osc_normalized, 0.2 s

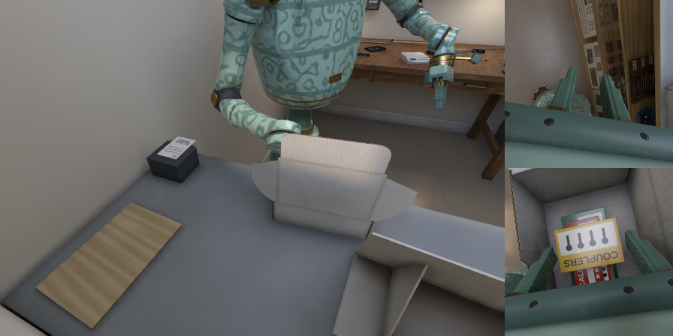R 380 -259 53, 46 36 -81, 61 -79 -1, 91. L 376 268 150, 44 -27 -85, 10 -93 35, 32. Base. Camera 671 -684 559, -64 42 -64, 58 82 -4

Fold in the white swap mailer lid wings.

[-0.004, 0.003, 0.085, 0.000, 0.000, 0.000, -0.66, 0.000, 0.000, 0.000, 0.000, 0.000, 0.000, 0.41, 0.000, 0.000, 0.000]
